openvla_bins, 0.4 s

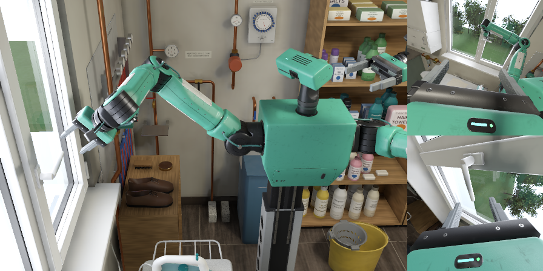R -370 19 1261, -74 45 50, -66 -63 -41, 60. L 455 -166 1268, -93 32 -16, -32 -51 80, 110. Camera 2320, 0 -85 -52

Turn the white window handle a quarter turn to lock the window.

117 140 140 128 128 128 105 129 128 128 128 128 128 255
